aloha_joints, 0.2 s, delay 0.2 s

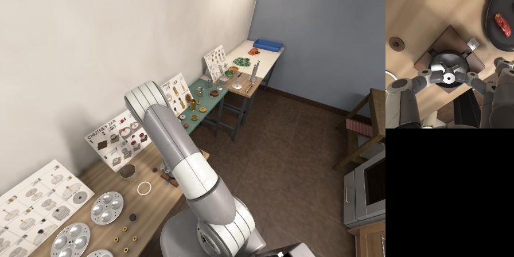R joints -16 52 -15 118 -125 -18 -111, 496 16 51, 0 0 -100, -29 -96 0, 18, tips 0 -23 157, 30 102 173, 0 18 160, -30 103 173. Torso joints 928. Base. Camera 11 122 976, 61 -30 -74, -44 -90 0
[-0.283, 0.914, -0.266, 2.068, -2.189, -0.316, -1.934, 0.12, 0.000, -0.023, 0.157, 0.030, 0.102, 0.173, 0.000, 0.018, 0.160, -0.030, 0.103, 0.173, 0.928, 0.000, 0.000, 0.000]

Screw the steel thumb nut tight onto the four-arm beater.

[-0.422, 0.954, -0.413, 2.065, -1.926, -0.430, -1.215, 0.02, 0.000, -0.015, 0.153, 0.030, 0.094, 0.176, 0.000, 0.004, 0.153, -0.030, 0.098, 0.175, 0.928, 0.000, 0.000, 0.000]
